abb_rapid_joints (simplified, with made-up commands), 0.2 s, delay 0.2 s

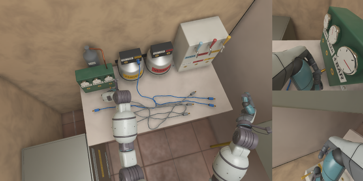R joints 17 -24 -5 126 -31 -57 139, 698 -123 358, 95 18 25, 31 -61 -73, 17, tips 24 32 133, 25 85 136, 9 54 93. L joints 34 28 5 79 -1 -86 117, 754 633 63, 62 -4 -78, 38 -86 34, 2, tips 25 -40 134, 27 -71 136, 9 -55 79. Torso joints 560. Base. Camera 311 420 1243, 36 3 -93, 9 -100 0
T_ROB_R: MoveAbsJ [17.5,-23.8,-5.2,125.9,-31.2,-57.0,138.8], v10, fine, tool0;
T_ROB_R: g_MoveTo 16.9;
T_ROB_R: Set_thumb [24.4,32.0,133.1];
T_ROB_R: Set_index [25.4,84.7,135.6];
T_ROB_R: Set_middle [8.6,54.0,93.2];
T_ROB_L: MoveAbsJ [34.4,28.4,5.1,79.2,-1.5,-85.9,117.2], v10, fine, tool0;
T_ROB_L: g_MoveTo 2.2;
T_ROB_L: Set_thumb [25.2,-40.4,133.7];
T_ROB_L: Set_index [27.0,-70.6,136.1];
T_ROB_L: Set_middle [8.8,-55.4,79.0];
Set_torso [560.4];
Set_base [0.0,0.0,0.0];

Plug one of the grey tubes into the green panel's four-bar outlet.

T_ROB_R: MoveAbsJ [17.5,-23.7,-5.2,125.8,-31.2,-56.9,138.8], v10, fine, tool0;
T_ROB_R: g_MoveTo 17.0;
T_ROB_R: Set_index [25.2,85.0,135.7];
T_ROB_R: Set_middle [8.6,54.0,92.4];
T_ROB_L: MoveAbsJ [34.9,28.3,4.8,78.4,-1.9,-85.3,117.2], v20, fine, tool0;
T_ROB_L: g_MoveTo 0.6;
T_ROB_L: Set_thumb [25.2,-53.4,127.7];
T_ROB_L: Set_index [30.0,-55.5,127.1];
T_ROB_L: Set_middle [8.8,-56.4,77.0];
Set_base [-0.1,0.1,0.0];
